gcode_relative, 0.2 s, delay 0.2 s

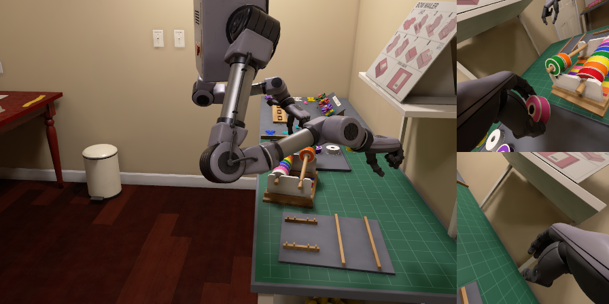R 410 -310 217, 42 0 -91, 88 25 41, 30, tips 15 24 124, 22 69 125, 5 69 126, -11 40 66, -27 38 59. L 345 230 123, 2 -22 -98, -62 76 -18, 52, tips 15 -14 124, 24 -81 125, 5 -81 125, -12 -42 56, -28 -40 51. Base. Camera -200 -1217 670, 16 91 -38, 99 -17 0

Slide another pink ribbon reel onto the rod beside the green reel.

T2 G91 G1 X4.1 Y-16.7 Z4.2 A-6.5 B4.7 C1.4 S37.2
